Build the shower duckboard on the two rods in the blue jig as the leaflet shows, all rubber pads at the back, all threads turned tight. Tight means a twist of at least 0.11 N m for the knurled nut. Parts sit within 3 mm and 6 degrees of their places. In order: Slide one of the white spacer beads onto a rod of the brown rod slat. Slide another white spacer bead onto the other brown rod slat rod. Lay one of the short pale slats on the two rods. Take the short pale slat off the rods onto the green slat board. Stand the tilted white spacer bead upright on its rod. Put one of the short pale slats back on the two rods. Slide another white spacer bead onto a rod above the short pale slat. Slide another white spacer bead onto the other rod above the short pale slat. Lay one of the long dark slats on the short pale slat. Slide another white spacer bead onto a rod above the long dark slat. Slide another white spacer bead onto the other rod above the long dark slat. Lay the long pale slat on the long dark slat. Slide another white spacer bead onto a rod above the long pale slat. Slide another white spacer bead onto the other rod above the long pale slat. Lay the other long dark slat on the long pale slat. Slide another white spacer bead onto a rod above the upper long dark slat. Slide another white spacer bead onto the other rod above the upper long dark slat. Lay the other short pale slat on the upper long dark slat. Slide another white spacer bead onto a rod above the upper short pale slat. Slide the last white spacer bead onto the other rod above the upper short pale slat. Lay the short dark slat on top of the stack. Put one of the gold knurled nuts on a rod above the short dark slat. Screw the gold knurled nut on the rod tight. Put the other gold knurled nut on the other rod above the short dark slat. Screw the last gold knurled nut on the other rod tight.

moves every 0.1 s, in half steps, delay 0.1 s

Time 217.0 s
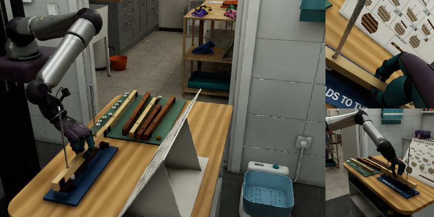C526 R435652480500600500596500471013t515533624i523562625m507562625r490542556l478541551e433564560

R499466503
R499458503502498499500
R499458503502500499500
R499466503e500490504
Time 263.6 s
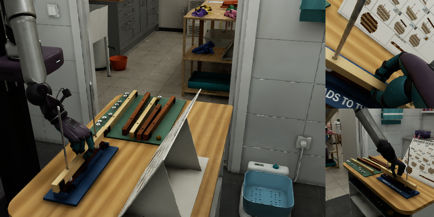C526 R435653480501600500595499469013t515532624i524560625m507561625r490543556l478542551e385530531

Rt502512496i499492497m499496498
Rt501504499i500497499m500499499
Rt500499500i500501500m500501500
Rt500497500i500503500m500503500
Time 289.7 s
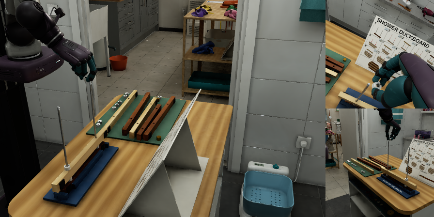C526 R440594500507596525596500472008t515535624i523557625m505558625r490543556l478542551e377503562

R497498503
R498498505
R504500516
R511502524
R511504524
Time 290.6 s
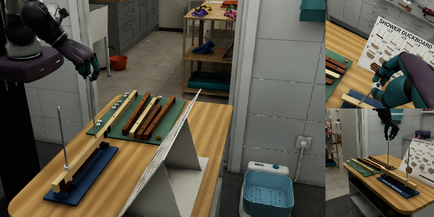C526 R442595504507596525596500472008t515535624i523557625m505558625r490543556l478542551e377503564

R498530501
R499550503499500498500
R499570503
R499592503e523528459
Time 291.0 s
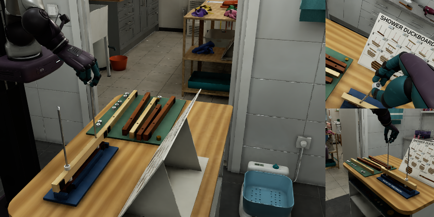C526 R442604503508596525596500471008t514535624i523557625m505559624r490543556l478542551e379505560

R499600503
R499606503
R497608503
R497608503
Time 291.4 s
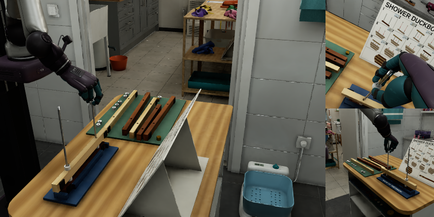C526 R442621503508596525596500472008t514535624i523557625m505559624r490543556l478542551e383512550

R497606503
R499600503
R499592503
R499570503
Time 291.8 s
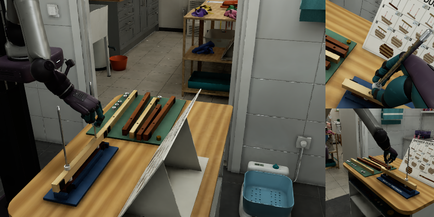C526 R442640503508596525596500472008t514535624i523557625m505559624r490543556l478542551e385521539

R499546503
R499522503
hold
hold
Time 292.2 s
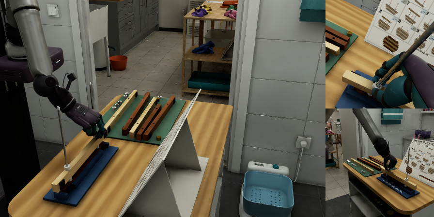C526 R442649503508596525596500472008t514535624i523557625m505559624r490543556l478542551e385525535

hold
R499500503t500506498i500497499m500497498
Rt501500500i500499500m500499500
Rt500498500i500502500m500502500
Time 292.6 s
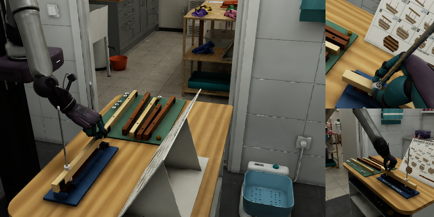C526 R442649503508596525596499471010t514533624i524558625m505559624r490543556l478542551e385525535

Rt500496500i500505500m500504500
Rt500495500i500508500m500507501r500499502l500499501
Rt501495500i500508500m501508501r500500504l501497503
Ri500504500m501505501r500499504l500499504
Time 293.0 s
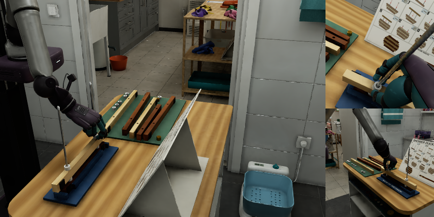C526 R442649504508596525596500472021t514529624i524565625m506565625r490542558l478541552e385526535

Rm501501500r500497504l501499503
R496494495r500497504l501499506
R494486485r500498504
R492474473500498500500r500500502
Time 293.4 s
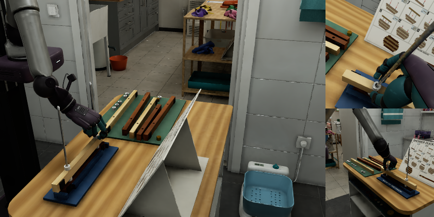C526 R441648503508596525596499471024t515527624i524566625m507566625r490539563l479539558e385525535

R492460460498492501500r500500502
R498452460498484501500
R510452475498476501500r500501502e519498510
R522454492498468501500
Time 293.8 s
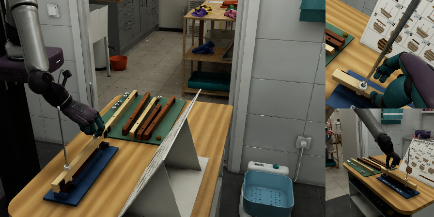C526 R441640496506597525598499480024t515527624i524566625m507566625r490540565l479539559e386524537

R531454503498462501500
R534454506496456501500
R535454508496456501500
R535454508496456500500
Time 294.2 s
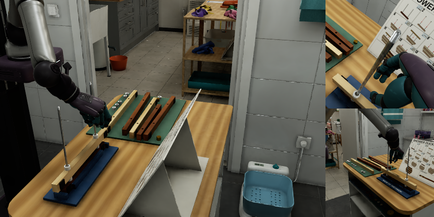C526 R447632496499597523600500506024t515527624i524566625m507566625r490540566l479539559e391525538

R534454511497456499500
R533460513497456499500
R530466519497456499500
R526476524497456499500
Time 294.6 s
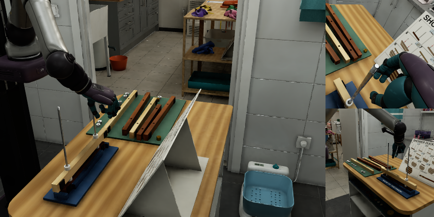C526 R454625499492598520593500536024t515527624i524566625m507566625r490540566l479539559e394527538

R524482530497456499500
R520492535496456500500
R516500543497456497500
R514506550497456497500
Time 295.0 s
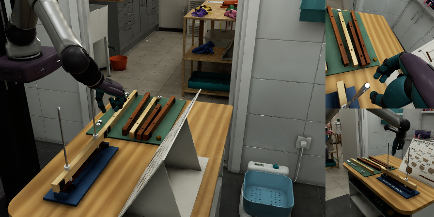C526 R457623504489598515581500558024t515527624i524566625m507566625r490540566l479539559e397529539

R511512553497456497500
R512516555497456499500e529510515
R510518556497456499500e532512516
R510518556499456496500
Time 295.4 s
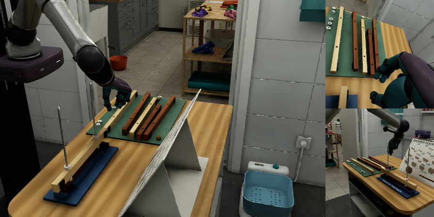C526 R460626514487599510562501578024t515527624i524566625m507566625r490540566l479539559e402531541

R508518557499456496500
R508516557499456496500
R508516557499456496500
R508516557499456496500
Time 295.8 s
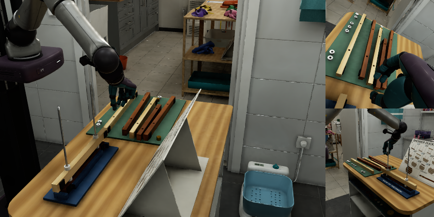C526 R461630523487599505538500592024t515527624i524566625m507566625r490540566l479539559e406532544

R508518557499456496500
R509518554499456498500
R509518554499456498500
R509518554499456496500
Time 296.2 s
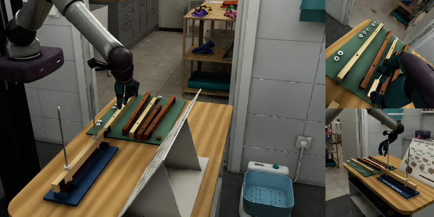C526 R463633533488599501511501599024t515527624i524566625m507566625r490540566l479539559e411534547

R508518557499456496500
R508518557500456496500
R508518555500456496500
R507516553500456496500
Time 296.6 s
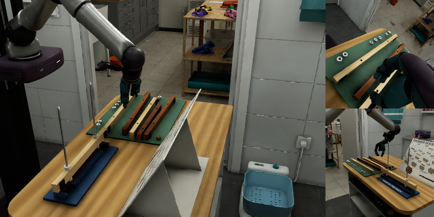C526 R465637543491600497483501599024t515527624i524566625m507566625r490540566l479539559e415535551

R508516555501456497500e532510533
R508518555501456497500
R509518554501456497500
R509518554500456496500
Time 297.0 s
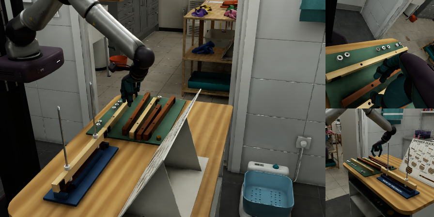C526 R467640553494600496456501590024t515527624i524566625m507566625r490540566l479539559e420536557

R509516554502456495500
R507518553503456497500
R507518553503456497500
R507518553501456497500
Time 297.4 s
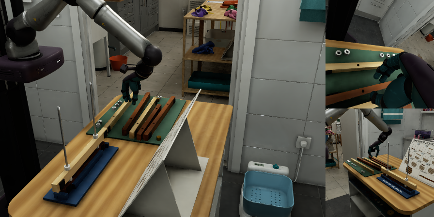C526 R469644563497600496433501574024t515527624i524566625m507566625r490540566l479539559e424538562

R509518552501456497500
R509516552501456497500
R509518552503456497500
R507518553504456499500
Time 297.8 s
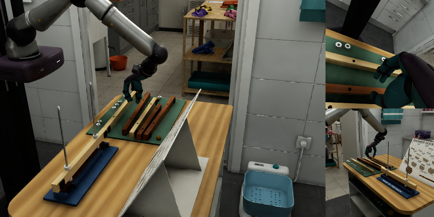C526 R471648574500600497413502550024t515527624i524566625m507566625r490540566l479539559e428540569

R507518553504456499500
R508522550504458499500
R505532543504464499500
R503538531502474499500
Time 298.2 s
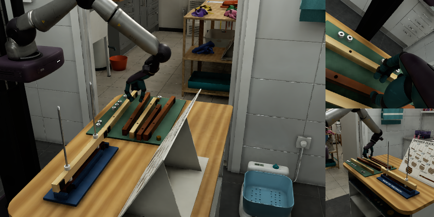C526 R473652582501600499404501529024t515527624i524566625m507566625r490540566l479539559e432544575

R502536516
R500526506499494498500
R498514501
R497506499
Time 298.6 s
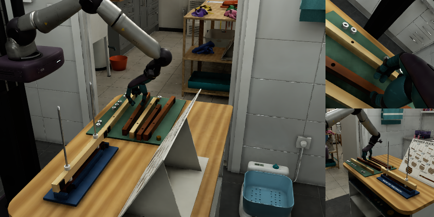C526 R473657584502600499402502522024t515527624i524566625m507566625r490540566l479539559e434547577

hold
hold
hold
R497506499
R497512499
